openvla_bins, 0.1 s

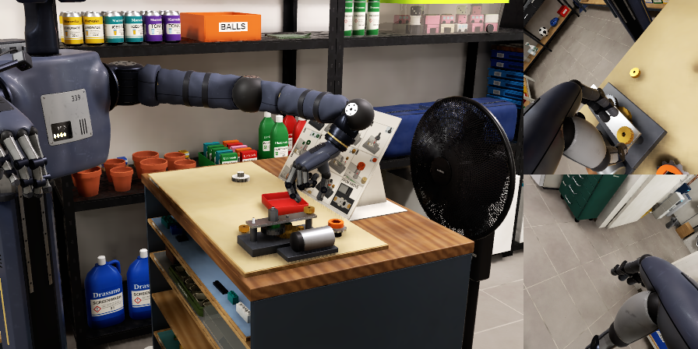R -374 8 952, 0 96 29, 82 17 -55, 96, tips 15 -12 123, 21 106 124, 4 106 125, -13 107 122, -28 104 102. L 111 49 1450, -1 96 28, 99 -2 10, 37, tips 15 -21 124, 24 -73 125, 7 -73 125, -10 -40 66, -21 -39 60. Base. Camera 590, 0 -96 -29

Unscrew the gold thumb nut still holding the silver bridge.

128 128 128 128 128 128 255 128 128 128 128 128 128 128 128 128 128 128 128 128 128 128 128 128 128 128 128 128 99 128 128 128 128 128 128 128 128 128 128 128 128 128 128 128 128 128 128
